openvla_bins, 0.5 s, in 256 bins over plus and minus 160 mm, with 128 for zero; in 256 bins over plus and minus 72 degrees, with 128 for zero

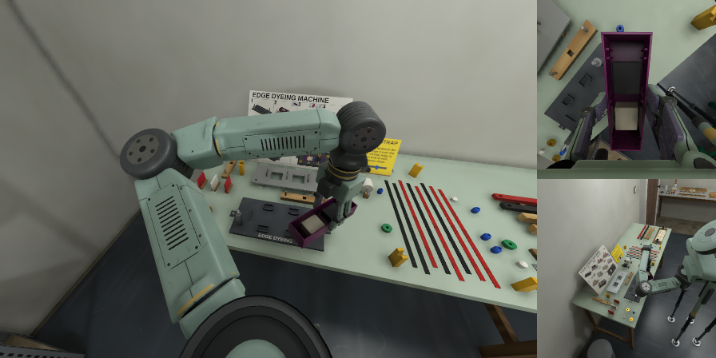R 153 88 493, 1 71 70, 54 59 -60, 57. Base. Camera 551, 0 -72 -70

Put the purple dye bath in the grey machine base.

69 97 144 128 154 153 106 128 128 128
